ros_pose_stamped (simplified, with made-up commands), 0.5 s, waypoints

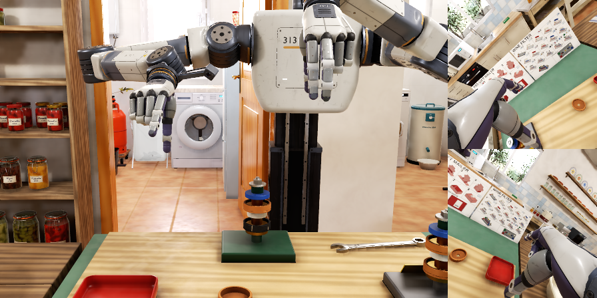R 527 -319 268, 43 3 -90, 90 -6 43, 72, tips 15 -12 123, 16 105 124, 6 44 74, -10 40 67, -22 39 60. L 623 -50 370, 0 0 -100, -100 0 0, 96, tips 15 12 123, 24 -105 124, 6 -106 125, -10 -40 66, -22 -39 60. Base. Camera 1378 -158 423, -98 -5 -20, -5 100 0
right_pose: {position: {x: 0.5271, y: -0.3194, z: 0.2680}, orientation: {x: 0.707, y: 0.672, z: 0.171, w: 0.141}}
right_gripper: {position: 0.0718}
right_thumb: {thumb_x: 0.0151, thumb_y: -0.0123, thumb_z: 0.1230}
right_index: {index_x: 0.0156, index_y: 0.1055, index_z: 0.1238}
right_middle: {middle_x: 0.0059, middle_y: 0.0436, middle_z: 0.0743}
right_ring: {ring_x: -0.0102, ring_y: 0.0404, ring_z: 0.0666}
right_little: {little_x: -0.0216, little_y: 0.0391, little_z: 0.0598}
left_pose: {position: {x: 0.6231, y: -0.0500, z: 0.3704}, orientation: {x: -0.707, y: 0.707, z: 0.000, w: 0.000}}
left_gripper: {position: 0.0960}
left_thumb: {thumb_x: 0.0151, thumb_y: 0.0123, thumb_z: 0.1230}
left_index: {index_x: 0.0239, index_y: -0.1054, index_z: 0.1244}
left_middle: {middle_x: 0.0059, middle_y: -0.1062, middle_z: 0.1253}
left_ring: {ring_x: -0.0100, ring_y: -0.0398, ring_z: 0.0660}
left_little: {little_x: -0.0216, little_y: -0.0391, little_z: 0.0600}
base: {forward: 0.0000, left: 0.0000, turn_left: 0.000}

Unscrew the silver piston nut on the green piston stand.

right_pose: {position: {x: 0.4648, y: -0.1976, z: 0.2422}, orientation: {x: 0.556, y: 0.830, z: 0.028, w: 0.021}}
right_gripper: {position: 0.0717}
right_thumb: {thumb_x: 0.0149, thumb_y: -0.0120, thumb_z: 0.1231}
right_index: {index_x: 0.0157, index_y: 0.1056, index_z: 0.1242}
right_middle: {middle_x: 0.0059, middle_y: 0.0436, middle_z: 0.0742}
right_ring: {ring_x: -0.0102, ring_y: 0.0404, ring_z: 0.0664}
right_little: {little_x: -0.0208, little_y: 0.0387, little_z: 0.0595}
left_pose: {position: {x: 0.6230, y: -0.0498, z: 0.3704}, orientation: {x: -0.708, y: 0.707, z: 0.000, w: 0.000}}
left_thumb: {thumb_x: 0.0150, thumb_y: 0.0120, thumb_z: 0.1231}
left_index: {index_x: 0.0231, index_y: -0.1056, index_z: 0.1242}
left_middle: {middle_x: 0.0060, middle_y: -0.1062, middle_z: 0.1253}
left_ring: {ring_x: -0.0100, ring_y: -0.0398, ring_z: 0.0659}
left_little: {little_x: -0.0210, little_y: -0.0391, little_z: 0.0608}
base: {forward: 0.0000, left: -0.0003, turn_left: 0.000}
